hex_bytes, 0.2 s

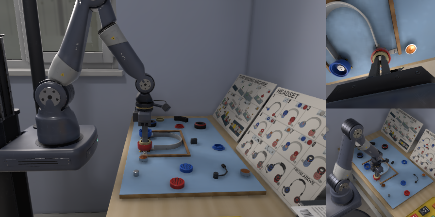R -68 349 861, -1 100 0, 5 0 -100, 8. Base. Camera 409, 0 25 97, 100 -1 0

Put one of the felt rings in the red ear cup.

7FE805839800800800E66800800800
